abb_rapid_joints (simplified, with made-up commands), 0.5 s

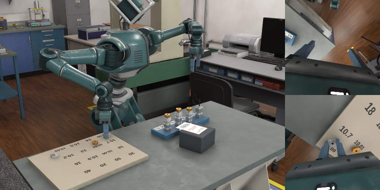R joints 80 126 -105 130 -101 69 -22, 161 -486 32, -1 0 -100, 46 -89 0, 23. L joints 109 48 -95 118 -74 92 -110, 381 169 210, 0 0 -100, 0 100 0, 110. Torso joints 404. Base. Camera 879 -1665 678, -39 86 -32, 91 41 -1
T_ROB_R: MoveAbsJ [80.4,126.3,-105.2,130.1,-101.0,69.2,-22.3], v10, fine, tool0;
T_ROB_R: g_MoveTo 23.3;
T_ROB_L: MoveAbsJ [108.9,47.6,-94.6,118.2,-74.4,92.3,-109.5], v10, fine, tool0;
T_ROB_L: g_MoveTo 110.0;
Set_torso [404.2];
Set_base [0.0,0.0,0.0];

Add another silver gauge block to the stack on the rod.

T_ROB_R: MoveAbsJ [82.2,122.2,-92.9,135.9,-94.1,80.6,-14.4], v150, fine, tool0;
T_ROB_R: g_MoveTo 19.6;
T_ROB_L: MoveAbsJ [108.9,47.6,-94.7,118.1,-74.4,92.2,-109.5], v10, fine, tool0;
Set_base [-0.1,-0.1,0.0];
